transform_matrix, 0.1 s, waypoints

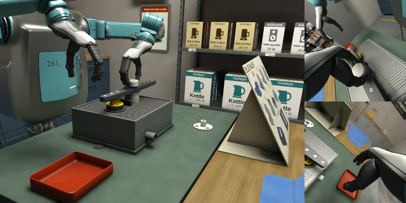R 456 -213 233, 0 0 -100, 100 1 0, 71, tips 15 4 124, 23 90 126, 6 90 125. L 454 30 181, 0 0 -100, 4 100 0, 48, tips 15 -15 124, 24 -78 125, 6 -78 125. Base. Camera 932 -725 348, -45 85 -26, 88 47 3
right matrix: -0.009 1.000 0.002 0.456 1.000 0.009 0.002 -0.213 0.002 0.002 -1.000 0.233; gripper: 0.071; thumb: 0.015 0.004 0.124; index: 0.023 0.090 0.126; middle: 0.006 0.090 0.125
left matrix: -0.999 0.037 -0.004 0.454 0.037 0.999 -0.001 0.030 0.004 -0.001 -1.000 0.181; gripper: 0.048; thumb: 0.015 -0.015 0.124; index: 0.024 -0.078 0.125; middle: 0.006 -0.078 0.125
base: 0.000 0.000 0.000

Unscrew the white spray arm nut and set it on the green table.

right matrix: 0.001 1.000 0.000 0.456 1.000 -0.001 0.000 -0.213 0.000 0.000 -1.000 0.233
left matrix: -0.999 0.035 -0.003 0.454 0.035 0.999 0.001 0.030 0.003 0.001 -1.000 0.180; gripper: 0.040; thumb: 0.015 -0.019 0.124; index: 0.024 -0.073 0.125; middle: 0.006 -0.074 0.125
